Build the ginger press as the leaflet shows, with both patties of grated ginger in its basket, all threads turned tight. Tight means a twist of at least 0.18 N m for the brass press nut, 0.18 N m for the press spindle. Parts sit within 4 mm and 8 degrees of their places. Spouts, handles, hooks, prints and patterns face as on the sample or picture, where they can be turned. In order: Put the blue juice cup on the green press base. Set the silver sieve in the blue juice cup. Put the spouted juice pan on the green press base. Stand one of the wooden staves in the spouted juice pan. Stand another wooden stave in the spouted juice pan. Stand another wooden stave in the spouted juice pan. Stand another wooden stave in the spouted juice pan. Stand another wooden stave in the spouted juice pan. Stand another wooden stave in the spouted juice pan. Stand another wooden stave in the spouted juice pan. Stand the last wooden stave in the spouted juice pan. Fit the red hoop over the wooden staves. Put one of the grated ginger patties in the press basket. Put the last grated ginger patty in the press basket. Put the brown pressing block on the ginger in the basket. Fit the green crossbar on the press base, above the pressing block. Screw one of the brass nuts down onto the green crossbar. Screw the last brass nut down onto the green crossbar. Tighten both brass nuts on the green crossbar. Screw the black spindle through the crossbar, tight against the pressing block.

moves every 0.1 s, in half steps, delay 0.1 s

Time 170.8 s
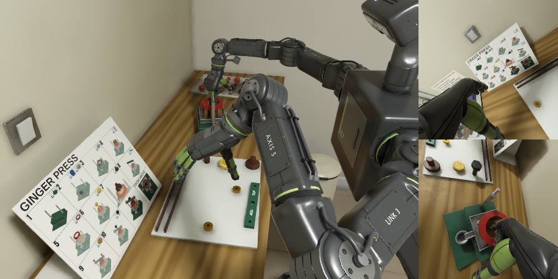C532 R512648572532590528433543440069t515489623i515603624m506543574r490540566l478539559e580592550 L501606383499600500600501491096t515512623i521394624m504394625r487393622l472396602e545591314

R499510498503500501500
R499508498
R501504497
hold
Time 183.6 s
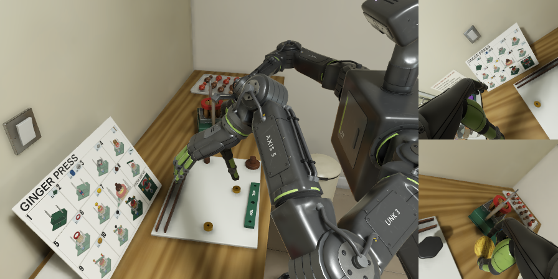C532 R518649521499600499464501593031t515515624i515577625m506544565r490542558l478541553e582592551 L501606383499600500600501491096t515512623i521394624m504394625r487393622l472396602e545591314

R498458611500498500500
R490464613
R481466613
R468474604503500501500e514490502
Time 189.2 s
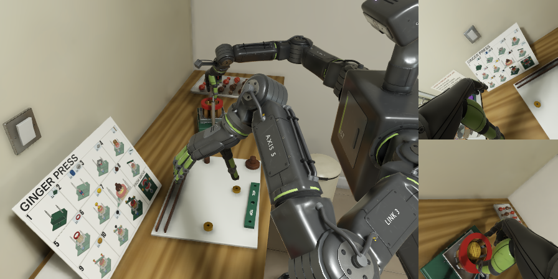C532 R501638564500600502463498593040t515509625i515584625m506543574r490540566l478539559e587590553 L501606383499600500600501491096t515512623i521394624m504394625r487393622l472396602e544591314

R508502489496492497500t500506500i500492500m500500498r500500498l501500498
R512506480491482496500t500501500i500501500m500500501r500500501l501500501
R517510471487474496500i500503500m500500501r500500501l500500501
R519512470484472495500
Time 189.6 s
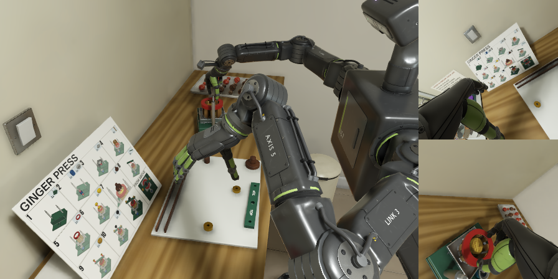C532 R504640560503600496452505587036t515512625i515582625m506543574r490540566l479539559e591591554 L501606383499600500600501491096t515512623i521394624m504394625r487393622l472396602e544591314

R518512473487476496500
R512518483492484497500
R506522490495492498500
R504520494
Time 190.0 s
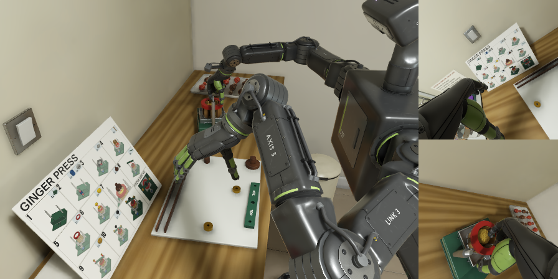C532 R506644556507599489441513580038t515510625i515584625m506544574r490540566l479539560e594592555 L501606383499600500600501491096t515512623i521394624m504394625r487393622l472396602e545591314

R504516498
R502508499
hold
hold
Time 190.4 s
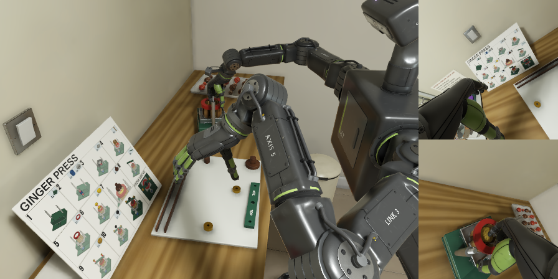C532 R506647556507599489441513580038t515510625i515584625m506544574r490540566l479539560e594592555 L501606383499600500600501491096t515512623i521394624m504394625r487393622l472396602e545591314

R501504497
R501512497e496496497
R501512497
R501504497
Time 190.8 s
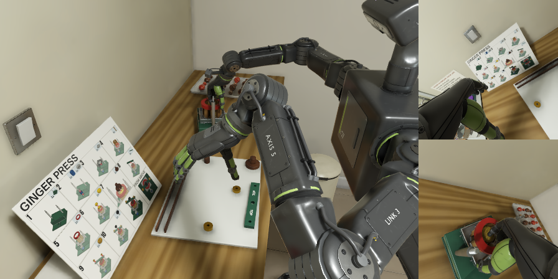C532 R506649556506599489441513580038t515510625i515583625m506544574r490540566l479539560e594592555 L501606383499600500600501491096t515512623i521394624m504394625r487393622l472396602e545591314

R504504498
hold
R506502499
R507502501
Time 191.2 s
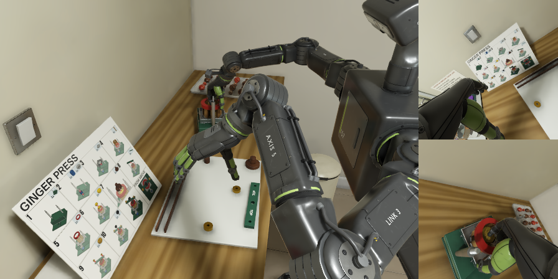C532 R506649555506599489441512580038t515510625i515584625m506544574r490540566l479539560e594592555 L501606383499600500600501491096t515512623i521394624m504394625r487393622l472396602e545591314

R507502501
R507502501
R507502501
hold
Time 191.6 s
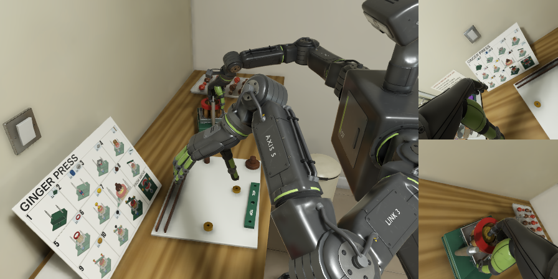C532 R507649556506599489441512580038t515510625i515584625m506544574r490540566l479539560e595592555 L501606383499600500600501491096t515512623i521394624m504394625r487393622l472396602e545591314

R504496500
R504490500
R504484498499500498500i499500500
R504478498
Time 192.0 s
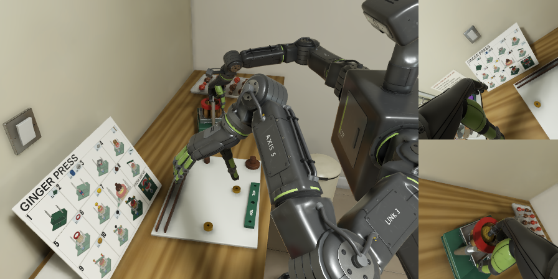C532 R507648556507599489441513580038t515510625i515584625m506544574r490540566l479539560e595592555 L501606383499600500600501491096t515512623i521394624m504394625r487393622l472396602e545591314

R501468497
R501460497
R501464497i501500500
R502476499
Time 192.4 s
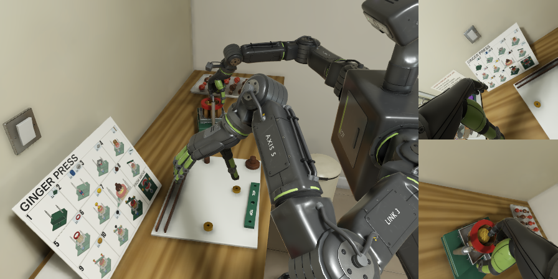C532 R507641556507599489441513580039t515510625i515584625m506544574r490540566l479539560e595591555 L501606383499600500600501491096t515512623i521394624m504394625r487393622l472396602e545591314

R502488499
R501494497
hold
hold
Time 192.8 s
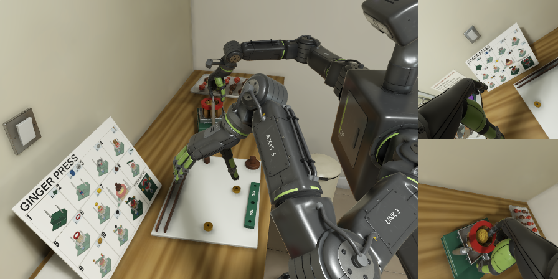C532 R507639556507599489441513579039t515510625i515584625m506544574r490540566l479539560e595590555 L501606383499600500600501491096t515512623i521394624m504394625r487393622l472396602e545591314

hold
Rt500497500i500503501m500500504
Rt500490500i503511501m499504521
Rt500485500i505514500m499526543
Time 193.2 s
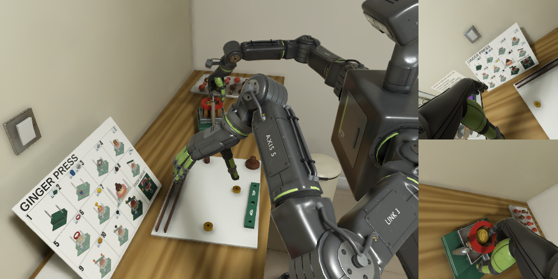C532 R507639556507599489441513579043t515507625i516588626m506543580r490540566l479539560e595590555 L501606383499600500600501491096t515512623i521394624m504394625r487393622l472396602e545591314

Rt500483499i507517498m500552545
Ri506512498m501553529
Rt500492498m501536509
Rm501516500
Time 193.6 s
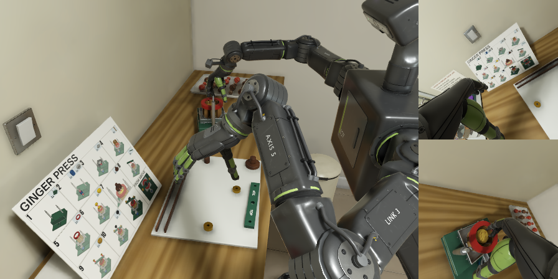C532 R507640556507599489441513579096t515490624i523605624m506597626r490540566l479539560e595590555 L501606383499600500600501491096t515512623i521394624m504394625r487393622l472396602e545591314

Rm500509500
Rm500506500
hold
hold
